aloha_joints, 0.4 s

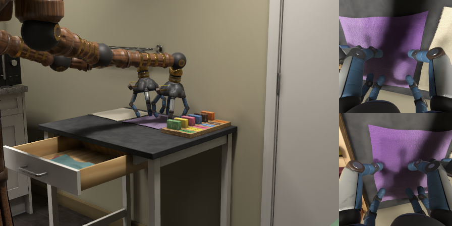R joints -29 75 83 49 -63 -90 -65, 886 -103 861, 0 21 -98, 71 69 15, 100, tips 0 -60 179, 60 0 179, 0 59 179, -60 0 179. L joints 8 69 -61 44 65 -87 -15, 886 27 861, 0 -21 -98, -71 69 -15, 99, tips 0 59 179, 60 0 179, 0 -60 179, -59 0 179. Torso joints 313. Base. Camera -778 -1557 1327, 74 64 -20, 66 -75 0
[0.138, 1.197, -1.071, 0.777, 1.135, -1.513, -0.255, 0.51, 0.000, 0.059, 0.179, 0.060, 0.000, 0.179, 0.000, -0.060, 0.179, -0.059, 0.000, 0.179, -0.510, 1.317, 1.442, 0.854, -1.095, -1.568, -1.129, 0.51, 0.000, -0.060, 0.179, 0.060, 0.000, 0.179, 0.000, 0.059, 0.179, -0.060, 0.000, 0.179, 0.313, 0.000, 0.000, 0.000]

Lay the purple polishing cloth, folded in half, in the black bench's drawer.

[0.132, 1.185, -1.071, 0.759, 1.129, -1.496, -0.266, 0.51, 0.000, 0.060, 0.179, 0.060, 0.000, 0.179, 0.000, -0.060, 0.179, -0.059, 0.000, 0.179, -0.505, 1.303, 1.443, 0.840, -1.085, -1.552, -1.124, 0.51, 0.000, -0.060, 0.179, 0.059, 0.000, 0.179, 0.000, 0.059, 0.179, -0.059, 0.000, 0.179, 0.313, 0.000, 0.000, 0.000]
